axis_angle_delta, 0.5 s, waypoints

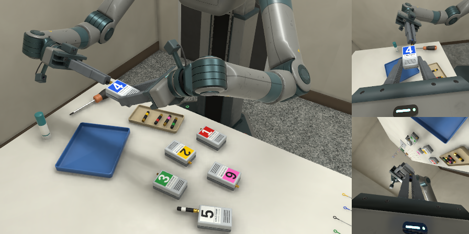R 698 108 201, -18 97 -15, -80 -23 -55, 9. L 694 209 192, 15 -84 -52, -99 -17 0, 49. Camera 1135 745 702, -58 -49 -65, -65 76 0

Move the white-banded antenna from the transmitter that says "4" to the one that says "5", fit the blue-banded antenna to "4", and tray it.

right position: 0.0 0.0 0.0; rotation: -0.17 0.97 -0.15 68.6; gripper: 0.6
left position: 0.0 0.0 0.0; rotation: -0.87 -0.33 0.36 0.1; gripper: 4.0
